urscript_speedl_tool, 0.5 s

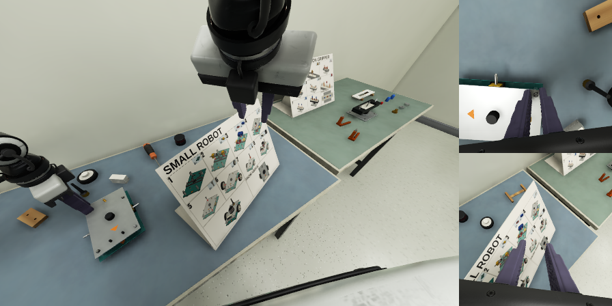R 50 171 283, 18 82 54, 95 1 -32, 36. L -454 464 214, 0 100 0, -81 0 59, 16. Base. Camera 1374, 0 72 70, 100 0 0

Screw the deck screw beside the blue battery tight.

speedl(in_tool([0.000, 0.000, 0.000, 0.00, 0.00, 0.00]), a=5) # right
rq_move(183) # right
speedl(in_tool([0.001, 0.000, 0.000, 0.00, 0.00, -0.01]), a=5) # left
rq_move(255) # left
set_base([0.000, 0.000, 0.000])
